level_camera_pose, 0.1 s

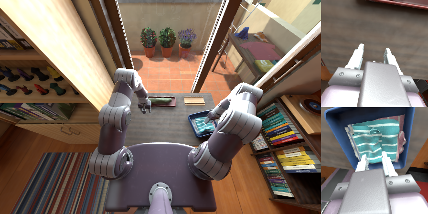R 389 800 370, -13 99 -5, 96 14 25, 38. L -124 789 465, 0 100 0, 100 0 -8, 55. Base. Head 0 57. Camera 894, 0 84 54, 100 0 0
R597700342487599495596514525038 L469697366500600500600500492055 B500500500 E500500

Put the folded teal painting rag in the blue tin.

R598702342492600496596509525038 E499500
